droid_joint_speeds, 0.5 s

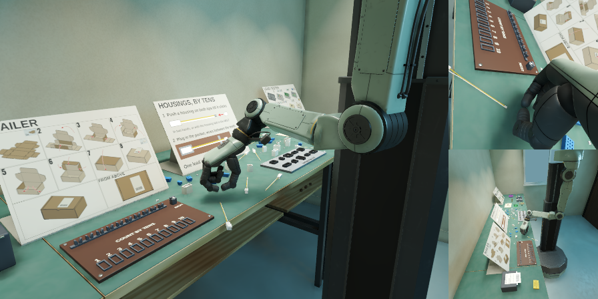R joints 107 -5 99 35 -80 -69, 88 -399 806, 2 -1 -100, 77 -64 2, 0, tips 23 44 128, 25 68 130, 8 52 89, -14 49 80. Torso joints 737. Base. Camera 701 134 1157, -74 -62 -26, -64 77 -2

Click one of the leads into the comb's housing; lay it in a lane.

[-0.07, -0.09, 0.01, 0.00, 0.10, 0.00, 1.00, 0.000, 0.000, 0.000, 0.000, 0.000, 0.000, 0.000, 0.000, 0.000, 0.000, 0.000, 0.000, 0.000, 0.000, 0.000, 0.000]
